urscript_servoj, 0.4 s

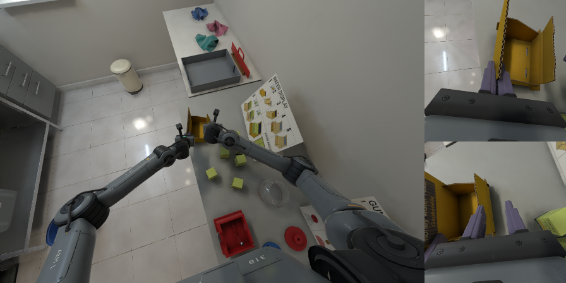R joints 31 24 -52 92 -7 -78 -104, 599 -143 917, 61 -20 -77, -31 -95 1, 38. L joints 53 22 -87 82 -15 -47 -91, 606 6 881, 68 -21 -70, -30 -95 0, 7. Torso joints 666. Base. Camera 216 -18 1616, 38 -12 -92, -30 -95 0
servoj([0.5377, 0.4170, -0.9124, 1.6066, -0.1297, -1.3567, -1.8207]) # right
rq_move(151) # right
servoj([0.9261, 0.3872, -1.5217, 1.4344, -0.2672, -0.8192, -1.5959]) # left
rq_move(237) # left
set_torso([0.666])
set_base([0.000, 0.000, 0.0000])

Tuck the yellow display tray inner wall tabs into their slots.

servoj([0.5209, 0.4400, -0.9028, 1.6235, -0.1344, -1.3453, -1.8183]) # right
servoj([0.9248, 0.3871, -1.5192, 1.4334, -0.2732, -0.8176, -1.5938]) # left
rq_move(255) # left
